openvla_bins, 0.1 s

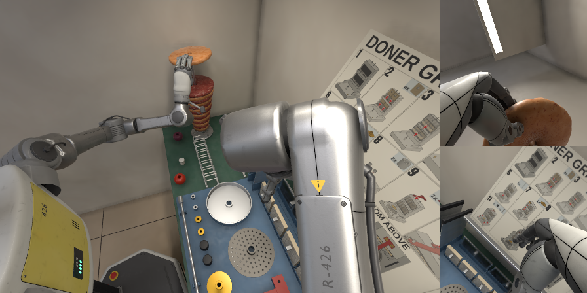R 142 75 443, 4 66 75, 88 -37 28, 104, tips 9 -10 133, 25 112 135, 7 113 135, -11 113 131. L -126 -346 864, 8 -85 52, -1 52 85, 13, tips 16 -36 133, 23 -66 135, 7 -64 135, -11 -63 131. Base. Camera 899, -4 -66 -75

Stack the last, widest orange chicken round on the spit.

128 128 128 128 128 128 255 128 128 128 128 128 128 128 128 128 128 128 128 128 132 132 128 128 128 0 128 128 128 128 129 127 128 128 128 128 128 128 128 128 128
